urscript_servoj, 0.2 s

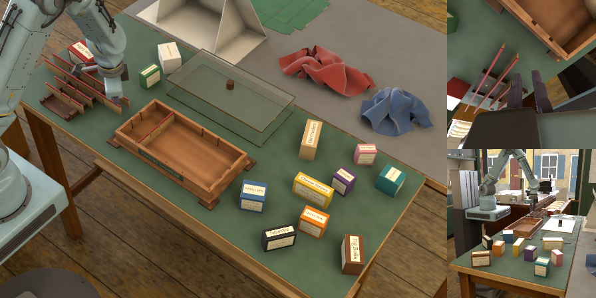R joints 15 33 19 123 -31 31 56, 478 0 98, 0 0 -100, -66 -75 0, 16. Torso joints 582. Base. Camera -273 -897 1219, 53 37 -76, 60 -80 3
servoj([0.2608, 0.5808, 0.3320, 2.1527, -0.5478, 0.5370, 0.9760])
rq_move(198)
set_torso([0.582])
set_base([0.000, 0.000, 0.0000])

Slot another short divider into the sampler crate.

servoj([0.1608, 0.5731, 0.2935, 2.1581, -0.5025, 0.5252, 1.1591])
